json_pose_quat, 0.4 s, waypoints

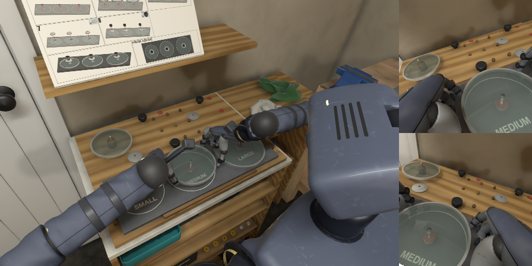R 438 -46 67, 1 41 -91, 100 -4 0, 51, tips 7 2 123, 11 93 125, 6 44 67, -10 41 60, -22 40 54. L 441 94 67, -1 -41 -91, -100 2 0, 49, tips 10 -3 125, 12 -91 125, 7 -45 63, -10 -43 56, -22 -42 51. Base. Camera 11 306 671, 59 -43 -68, -54 -84 5
{"right": {"position": [0.438, -0.046, 0.067], "rotation": [0.147, -0.704, -0.679, -0.151], "gripper": 0.051, "thumb": [0.007, 0.002, 0.123], "index": [0.011, 0.093, 0.125], "middle": [0.006, 0.044, 0.067], "ring": [-0.010, 0.041, 0.060], "little": [-0.022, 0.040, 0.054]}, "left": {"position": [0.441, 0.094, 0.067], "rotation": [0.150, 0.686, -0.697, 0.148], "gripper": 0.049, "thumb": [0.010, -0.003, 0.125], "index": [0.012, -0.091, 0.125], "middle": [0.007, -0.045, 0.063], "ring": [-0.010, -0.043, 0.056], "little": [-0.022, -0.042, 0.051]}, "base": [0.000, 0.000, 0.000]}

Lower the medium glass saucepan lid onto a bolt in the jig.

{"right": {"position": [0.435, -0.040, 0.062], "rotation": [0.151, -0.699, -0.682, -0.154], "gripper": 0.036, "thumb": [0.016, 0.006, 0.124], "index": [0.015, 0.086, 0.126], "ring": [-0.011, 0.041, 0.059], "little": [-0.021, 0.041, 0.054]}, "left": {"position": [0.438, 0.088, 0.061], "rotation": [0.153, 0.682, -0.699, 0.151], "gripper": 0.034, "thumb": [0.021, -0.015, 0.126], "index": [0.015, -0.080, 0.126], "ring": [-0.011, -0.043, 0.056], "little": [-0.021, -0.041, 0.052]}}
